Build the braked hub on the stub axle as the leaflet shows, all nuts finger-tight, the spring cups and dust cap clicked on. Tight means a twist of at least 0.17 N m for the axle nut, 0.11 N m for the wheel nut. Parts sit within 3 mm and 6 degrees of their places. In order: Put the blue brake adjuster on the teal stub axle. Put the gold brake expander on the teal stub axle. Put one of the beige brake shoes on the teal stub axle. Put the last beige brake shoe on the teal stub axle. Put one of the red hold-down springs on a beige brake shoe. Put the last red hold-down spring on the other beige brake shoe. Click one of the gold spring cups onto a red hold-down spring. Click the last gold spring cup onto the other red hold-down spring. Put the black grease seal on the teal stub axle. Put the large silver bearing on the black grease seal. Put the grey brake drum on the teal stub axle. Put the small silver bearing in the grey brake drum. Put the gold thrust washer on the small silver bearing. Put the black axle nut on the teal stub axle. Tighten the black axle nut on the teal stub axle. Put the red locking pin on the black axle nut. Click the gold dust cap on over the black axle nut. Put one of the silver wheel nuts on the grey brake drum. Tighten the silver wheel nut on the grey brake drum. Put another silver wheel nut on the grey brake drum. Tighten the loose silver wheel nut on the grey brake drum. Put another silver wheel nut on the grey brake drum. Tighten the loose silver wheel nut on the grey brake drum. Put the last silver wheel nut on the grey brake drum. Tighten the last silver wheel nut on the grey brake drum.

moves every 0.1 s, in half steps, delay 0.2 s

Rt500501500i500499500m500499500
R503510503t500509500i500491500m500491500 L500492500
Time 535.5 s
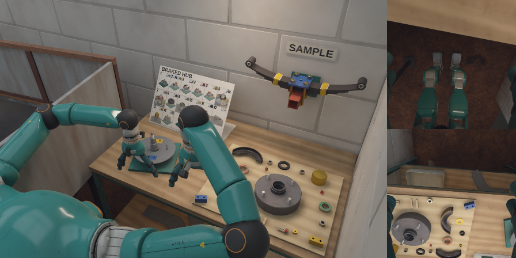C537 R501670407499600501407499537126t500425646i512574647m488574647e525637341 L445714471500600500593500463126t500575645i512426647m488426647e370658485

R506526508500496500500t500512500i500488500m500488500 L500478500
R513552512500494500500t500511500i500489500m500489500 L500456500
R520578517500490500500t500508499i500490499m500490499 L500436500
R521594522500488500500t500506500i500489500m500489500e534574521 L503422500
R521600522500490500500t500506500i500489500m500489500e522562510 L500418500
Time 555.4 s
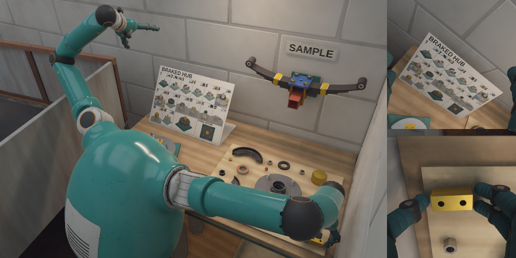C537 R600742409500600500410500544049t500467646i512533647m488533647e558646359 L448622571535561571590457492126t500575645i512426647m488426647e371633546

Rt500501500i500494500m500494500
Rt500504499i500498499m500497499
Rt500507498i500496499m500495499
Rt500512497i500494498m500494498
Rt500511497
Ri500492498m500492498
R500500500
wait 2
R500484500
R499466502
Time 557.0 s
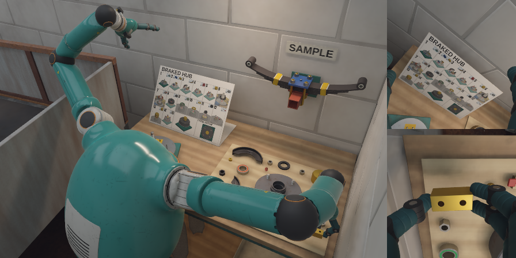C537 R597730412501600500410501543041t500471646i512529647m488529647e554642358 L448622571535561571590457492126t500575645i512426647m488426647e371633546

R422482570500496500500
R421482572500496500500
R422484570500494500500
R422484570
R421484572502496501500
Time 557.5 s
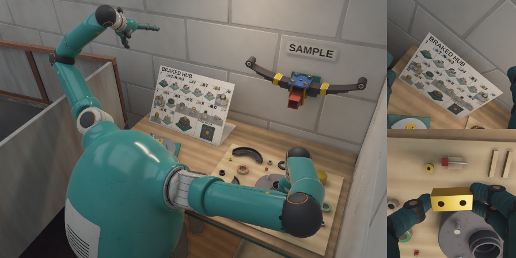C537 R576725431501600500408501539041t500471646i512529647m488529647e558644360 L448622571535561571590457492126t500575645i512426647m488426647e371633546

R423484573502494501500e550540564
R423482573
R424482571499496502500
R422484570499496502500
R422484570500494500500
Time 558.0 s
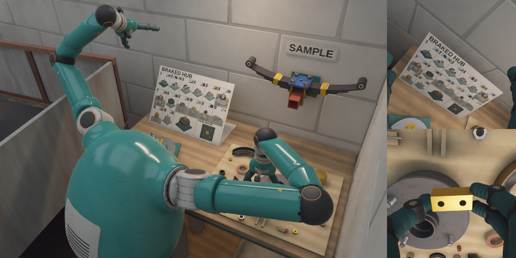C537 R555720451501600500406501535041t500471646i512529647m488529647e571654375 L448622571535561571590457492126t500575645i512426647m488426647e371633546

R421484572
R421484572502496501500
R424484571502494501500e498506626
R424482571
R421482572500496500500
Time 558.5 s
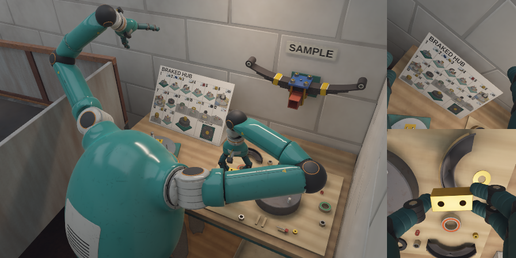C537 R533716470500600500405500531041t500471646i512529647m488529647e580664408 L448622571535561571590457492126t500575645i512426647m488426647e371633546

R421484572499496502500
R421482572502494501500
R422482570502494501500e450472601
R419482571502496501500e441456593
R422482570502496501500
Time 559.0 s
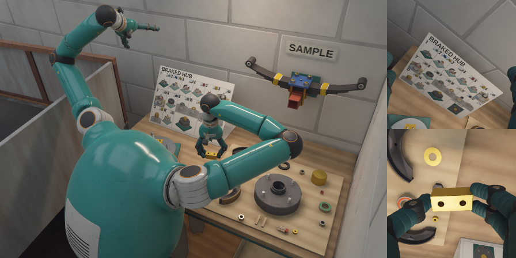C537 R512711489500600500404500526041t500471646i512529647m488529647e572663442 L448622571535561571590457492126t500575645i512426647m488426647e371633546

R421480572502494501500
R422482570
R422482570502496501500
R422482570502494501500
R422482570
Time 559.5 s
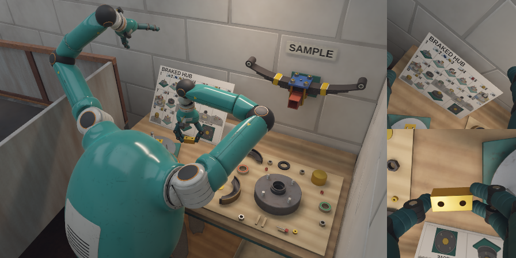C537 R491706509500600500403500523041t500471646i512529647m488529647e555656466 L448622571535561571590457492126t500575645i512426647m488426647e371633546

R422482570502496501500
R422482570502494501500
R422486570
R423496568502496501500
R430522564502494501500
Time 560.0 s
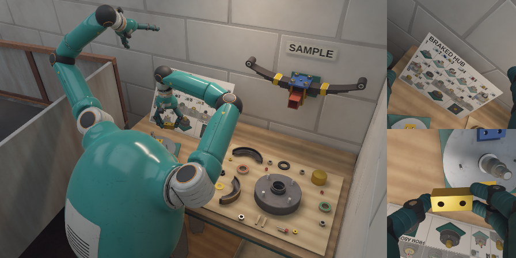C537 R469702528500600499402500518041t500471646i512529647m488529647e530652481 L448622571535561571590457492126t500575645i512426647m488426647e371633546

R443550554
R463576536
R485588517
R499576506
R502550501
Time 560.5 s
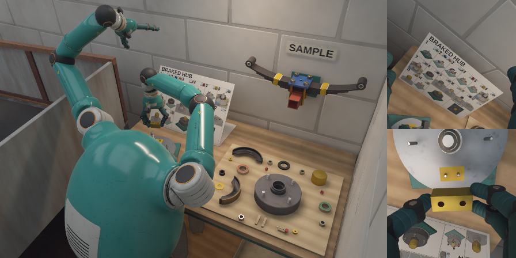C537 R454714542500600500401500515041t500471646i512529647m488529647e507657488 L448622571535561571590457492126t500575645i512426647m488426647e371633546

R500524500
hold
hold
hold
R500508493500498500500
R501520487
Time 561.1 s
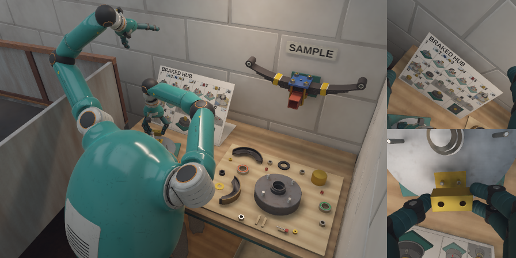C537 R454724542500600500401500515041t500471646i512529647m488529647e507663489 L448622571535561571590457492126t500575645i512426647m488426647e371633546

R502524489500498500500
R501524494
R499522497
R500520500
R500512500
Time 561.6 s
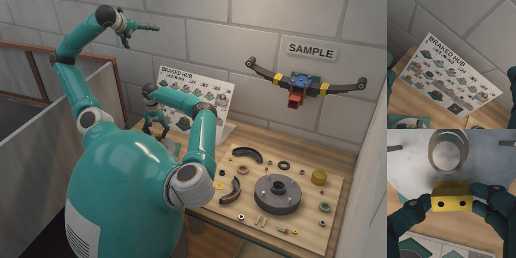C537 R454728540500600500401500514041t500471646i512529647m488529647e509666489 L448622571535561571590457492126t500575645i512426647m488426647e371633546

R500504500
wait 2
Rt500505499i500496499m500496499
R500500500500498500500t500501500i500500501m500500501
Rt500499500i500502500m500502500
Rt500497500i500503500m500503500
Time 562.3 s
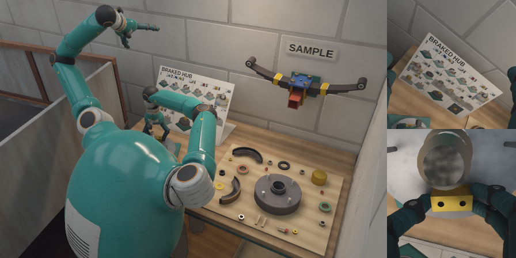C537 R454731540500600500401500514041t500471646i512529647m488529647e509667489 L448622571535561571590457492126t500575645i512426647m488426647e371633546

Rt500496500i500504500m500504500
R500498500t500492500i500507500m500507500
R500484500t500494500i500505500m500505500
R500464500
R500436500500502500500
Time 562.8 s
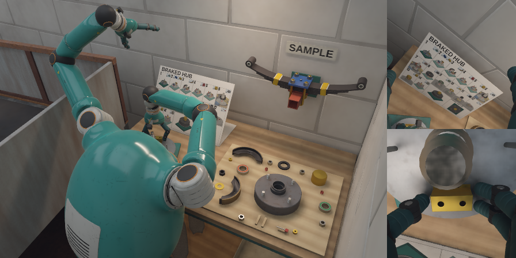C537 R454731540500600500401500513053t500464646i512535647m488535647e509667489 L448622571535561571590457492126t500575645i512426647m488426647e371633546

R501414498500500500500
R506402494500494500500
R513404486498486499500
R535428467498464499500
R560460449500442500500
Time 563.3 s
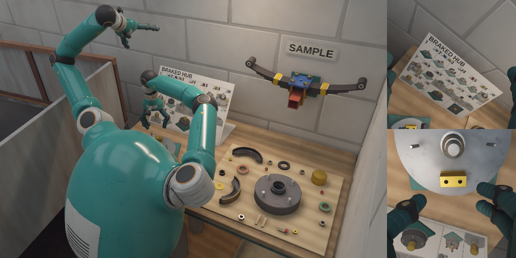C537 R455710539500600501401500510057t500462646i512536647m488537647e510657488 L448622571535561571590457492126t500575645i512426647m488426647e371633546

R576494438500430500500e600512475
R580516435498426499500
R578526434498426499500
R576528433497424498500
R576528433497424498500
